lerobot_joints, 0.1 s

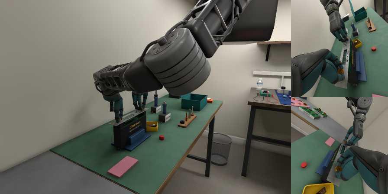R joints 41 40 -77 106 56 -45 -11, 405 -28 152, -1 0 -100, 30 95 -1, 14, tips 14 31 124, 24 60 125, 6 60 125, -10 41 59. L joints 27 47 -52 100 74 -53 -42, 455 154 151, 0 1 -100, -28 96 1, 14, tips 16 -32 124, 24 -62 125, 5 -60 125, -10 -40 61. Torso joints 624. Base. Camera 125 817 432, 28 -93 -24, -96 -29 -1
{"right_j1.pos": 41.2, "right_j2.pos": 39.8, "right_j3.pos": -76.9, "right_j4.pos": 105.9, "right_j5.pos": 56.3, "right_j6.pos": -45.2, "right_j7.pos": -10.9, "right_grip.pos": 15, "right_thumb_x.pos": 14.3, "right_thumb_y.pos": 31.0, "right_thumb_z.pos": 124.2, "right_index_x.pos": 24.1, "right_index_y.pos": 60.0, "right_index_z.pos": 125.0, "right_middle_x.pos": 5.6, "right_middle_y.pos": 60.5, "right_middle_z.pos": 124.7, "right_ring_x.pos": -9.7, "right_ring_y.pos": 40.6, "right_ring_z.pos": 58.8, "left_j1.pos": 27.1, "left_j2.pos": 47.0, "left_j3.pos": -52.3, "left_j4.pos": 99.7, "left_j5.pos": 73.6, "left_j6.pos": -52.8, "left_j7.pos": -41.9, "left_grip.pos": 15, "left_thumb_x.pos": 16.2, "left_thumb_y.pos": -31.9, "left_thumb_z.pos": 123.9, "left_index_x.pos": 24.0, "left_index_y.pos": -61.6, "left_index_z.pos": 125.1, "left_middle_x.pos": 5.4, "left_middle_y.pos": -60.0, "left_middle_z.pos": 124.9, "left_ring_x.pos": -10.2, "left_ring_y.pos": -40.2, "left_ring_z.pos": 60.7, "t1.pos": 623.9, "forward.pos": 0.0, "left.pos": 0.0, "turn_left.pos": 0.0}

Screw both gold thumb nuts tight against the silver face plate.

{"right_j1.pos": 32.3, "right_j2.pos": 38.6, "right_j3.pos": -71.1, "right_j4.pos": 111.1, "right_j5.pos": 31.0, "right_j6.pos": -51.1, "right_j7.pos": 20.5, "right_grip.pos": 0, "right_thumb_x.pos": 17.6, "right_thumb_y.pos": 51.8, "right_thumb_z.pos": 117.2, "right_index_x.pos": 22.2, "right_index_y.pos": 50.4, "right_index_z.pos": 122.0, "right_middle_x.pos": 5.3, "right_middle_y.pos": 52.9, "right_middle_z.pos": 121.6, "right_ring_x.pos": -9.7, "right_ring_y.pos": 41.5, "right_ring_z.pos": 56.8, "left_j1.pos": 33.3, "left_j2.pos": 42.5, "left_j3.pos": -54.6, "left_j4.pos": 90.8, "left_j5.pos": 85.7, "left_j6.pos": -66.1, "left_j7.pos": -69.6, "left_grip.pos": 0, "left_thumb_x.pos": 16.0, "left_thumb_y.pos": -51.5, "left_thumb_z.pos": 116.9, "left_index_x.pos": 22.4, "left_index_y.pos": -52.5, "left_index_z.pos": 122.3, "left_middle_x.pos": 5.3, "left_middle_y.pos": -50.5, "left_middle_z.pos": 120.9, "left_ring_x.pos": -10.2, "left_ring_y.pos": -41.2, "left_ring_z.pos": 58.6, "t1.pos": 624.0, "forward.pos": 0.0, "left.pos": 0.0, "turn_left.pos": 0.0}
